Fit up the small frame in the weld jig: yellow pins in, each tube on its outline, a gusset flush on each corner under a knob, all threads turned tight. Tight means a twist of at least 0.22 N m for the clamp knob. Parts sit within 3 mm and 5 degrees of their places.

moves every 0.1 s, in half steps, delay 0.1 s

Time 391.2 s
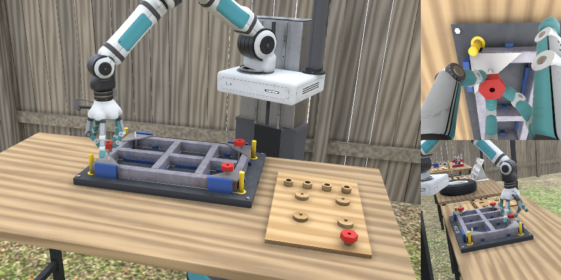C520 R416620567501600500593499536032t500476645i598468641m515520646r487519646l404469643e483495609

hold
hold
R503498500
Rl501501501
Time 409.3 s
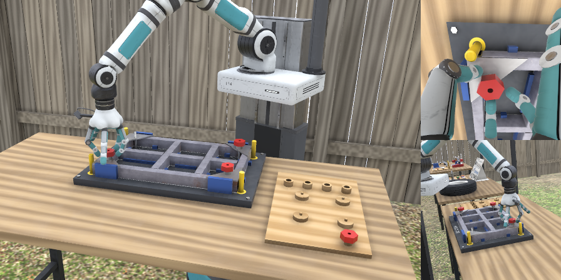C520 R416627566500600500592500540050t500467646i610465632m519527646r481527646l387463629e481498608

hold
hold
R500500503
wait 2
Ri503499497
Rt500503500m498498500r502497500
R502498501499502502500t500507500m496495500r504494500
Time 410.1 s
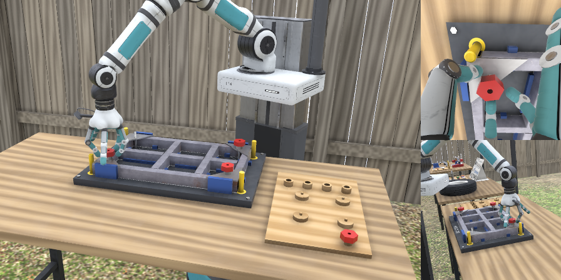C520 R416628567500600500592500540049t500467646i610465632m519526646r481526646l387463629e481498608

R502498501499506502500t500510500m494492500r506492500
R502498501500508500500t500504499i502499498m498497499r502497499l501500500
R502498501500518500500t500513494i500499500m493491495r507490495l503501502
R502500501500536500500t500522487i497501502m489485490r511484489l505502505
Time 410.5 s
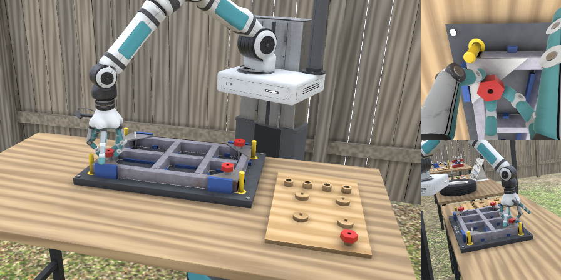C520 R416628566500600500595501532035t500474646i610464632m515520645r485521646l389464630e481498608

R500498503500564500500t500526484i495502505m487482488r513480487l506502505
R500496503500588500500i494502505r512480487l506502505
R502496501500600500500t500528482i494502505m486481486r514477484l508502506
R502496501500602500500i494502505m485480486r515476484l504501503
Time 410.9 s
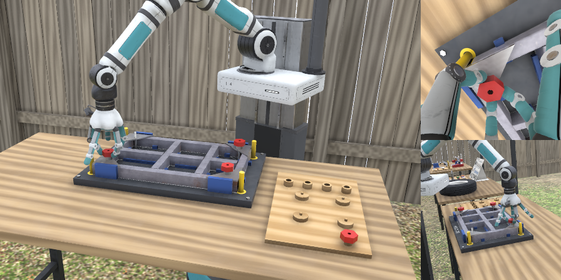C520 R416628567500600500593500463031t500476645i603467638m514518644r487521645l400467640e481498608

R502496501500602500500r514476484l501500501
R502496501500602500500
R499496502500602500500l499500499
R499496502500602500500
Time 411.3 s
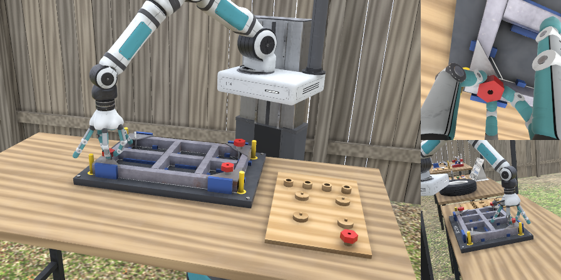C520 R416628566500600500549500413031t500477645i599468641m514518645r487521645l401467640e481498608

R499496502500602500500
R499496502500602500500l503501502
R500496503500602500500
R500496503500602500500
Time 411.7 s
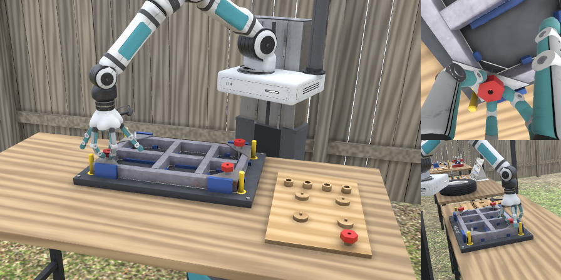C520 R416628566500600500474500403031t500477645i599468641m514518645r487521645l403468641e481499608

R499496504500602500500
R499496504500602500500m484481485r513475484
R499496504500602500500
R499496504500602500500
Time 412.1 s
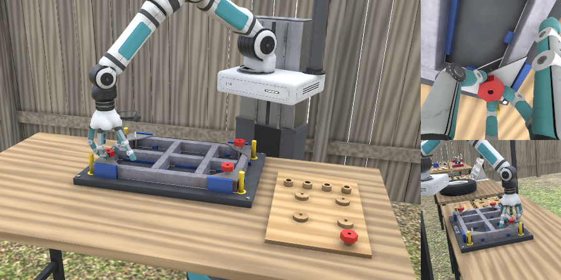C520 R416628566500600500414500449031t500476645i599468641m514518645r487520645l404469642e481499608

R499496504500602500500
R499496504501602498500
R501496506501602498500
R501496506500602500500
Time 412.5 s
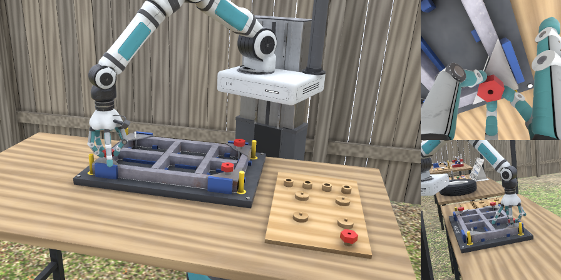C520 R416628566501600500403501524031t500476645i599468641m514518644r487520645l404469642e481499608

R501496506500602500500m483481485r512475484
R501496506500602500500
R501496506500602500500
R504496505500602500500
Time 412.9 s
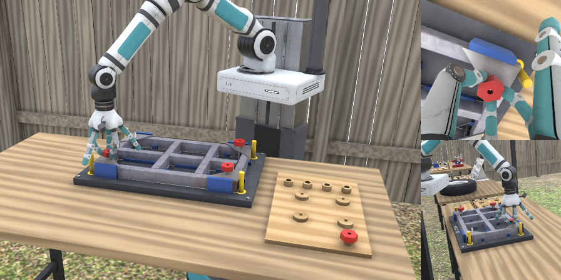C520 R415628566500600499448501585031t500476645i599468641m513518644r486520645l404469642e481499608

R504496505500602500500
R504496505500602500500
R502496504501602498500
R503496502501602498500
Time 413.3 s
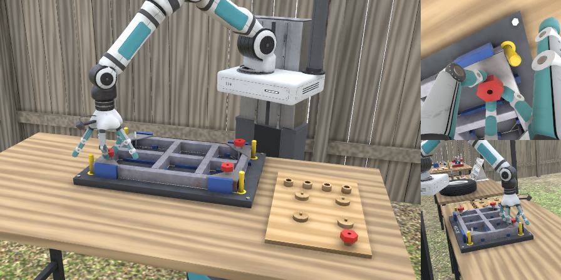C520 R415628566500600499523500597031t500476645i599468641m513518644r486520645l404469642e481499608

R503496502500602500500
R503496502500592500500
R503496502500556500500
hold
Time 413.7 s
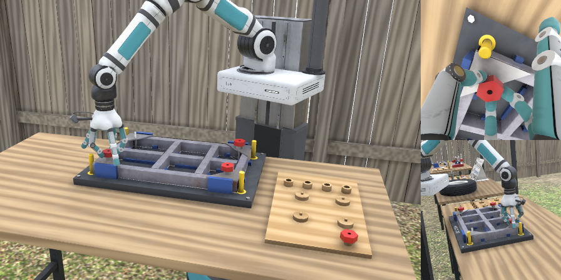C520 R415628567500600499576500565031t500476645i599468641m512518644r486520645l404469642e481499608

hold
Rt500527483m486482486r513477484
R502496501500496500500t500514493m493491494r506488494
R502496501500490500500t500499500m500499500r501500500
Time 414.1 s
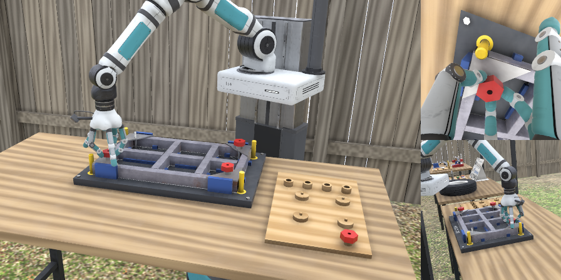C520 R415628567500600499576500566031t500476645i599468641m512518644r485520645l404469642e481499608

R503496502500478500500m501500500r500501500
R503498500500460500500m501500500
R502498501500434500500t500501499m500501499r500500499
R502498501500410500500t500500499m500501499r499501499
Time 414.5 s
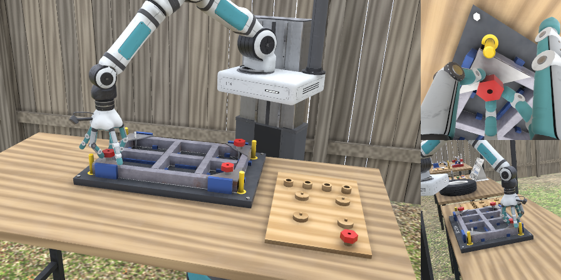C520 R415628567500600500544500590036t500473646i599468641m514520645r485521646l404469642e481499608

R502498501500400500500t500497500m502503500r497503500
R503498502500398500500t500497499
R503498502499398502500t500497499
R502498501499400502500t500499500i504499497m502502500r499502500l495498497
